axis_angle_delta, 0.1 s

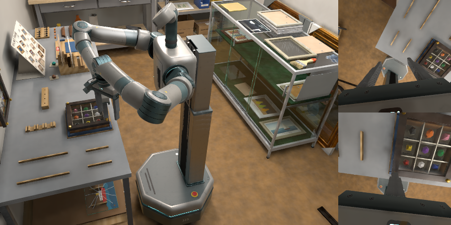R 438 46 95, 0 0 -100, 1 -100 0, 0. L 436 267 283, 0 0 -100, 64 -77 0, 90. Base. Camera 503 1409 1190, -24 -74 -63, -96 29 2

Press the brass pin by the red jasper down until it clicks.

right position: 0.0 0.0 -0.8; rotation: -0.66 -0.68 -0.31 0.1
base: 0.0 0.0 0.0
